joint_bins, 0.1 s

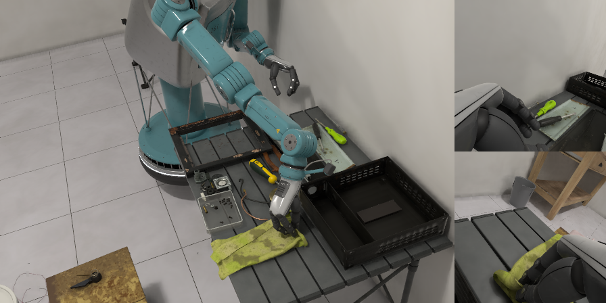R joints 81 17 35 32 -52 -70 94, 681 -596 23, 25 -4 -97, -41 -91 -7, 0, tips 15 40 125, 21 51 126, 3 49 126. L joints 18 4 -53 122 -31 -56 89, 474 -91 97, 27 -74 -61, -95 -31 -5, 20, tips 15 -29 124, 21 -64 125, 4 -64 125. Torso joints 14. Camera 947 -1327 906, -39 68 -62, 90 43 -10

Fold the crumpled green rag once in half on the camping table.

128 128 128 130 128 126 127 0 128 128 128 128 128 128 128 128 128 128 128 128 128 128 128 128 54 128 128 128 128 128 128 128 128 128 128
